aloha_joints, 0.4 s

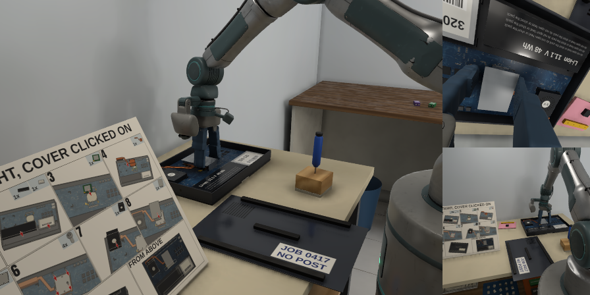R joints 7 52 80 11 51 -16, 674 -41 37, -2 15 -99, -3 99 15, 67. Torso joints 161. Base. Camera 65 802 471, 51 -79 -35, -84 -54 -1
[0.121, 0.907, 1.395, 0.197, 0.882, -0.278, 0.74, 0.161, 0.000, 0.000, 0.000]

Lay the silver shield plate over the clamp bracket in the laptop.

[0.120, 0.906, 1.393, 0.196, 0.886, -0.275, 0.74, 0.161, 0.000, 0.000, 0.000]
